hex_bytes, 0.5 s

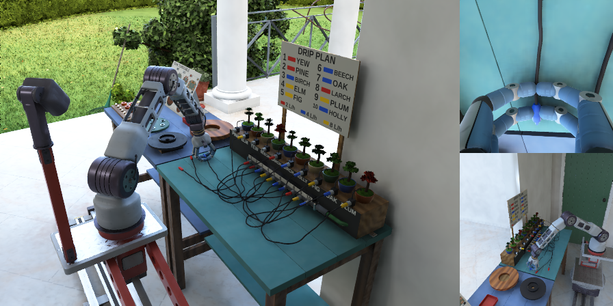R -118 913 1717, 19 98 8, -91 21 -35, 0, tips 19 -7 131, 18 7 131, -18 11 130, -18 -11 130. Base. Camera 915, 0 46 89, 100 0 0

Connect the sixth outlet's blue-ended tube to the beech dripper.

8BA7514687BF85195EFFF80080E7E78007DF7DD8007E77DC80081B7E8800800800
